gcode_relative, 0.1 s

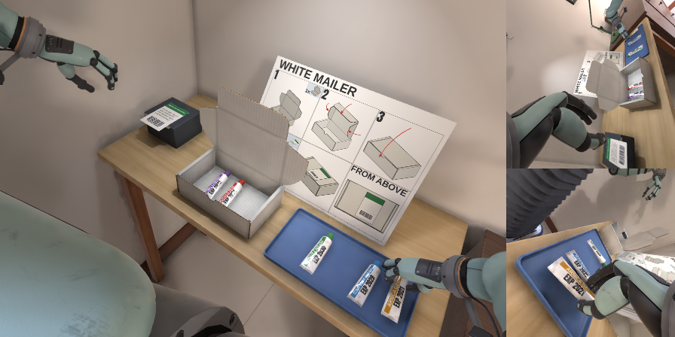R 424 -389 819, 24 -3 -97, 15 99 0, 19, tips 12 24 104, 18 55 105, 3 56 104. L 425 270 1053, 38 0 -92, -53 82 -22, 26, tips 13 -20 104, 18 -59 105, 4 -58 105. Base. Camera 38 -202 1384, 67 24 -70, 40 -91 7

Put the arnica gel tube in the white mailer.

T1 G91 G1 X0.5 Y14.4 Z16.8 A0.0 B0.0 C0.0 S4.8
T2 G91 G1 X6.8 Y-6.7 Z-3.0 A2.6 B-0.3 C-5.0 S26.5
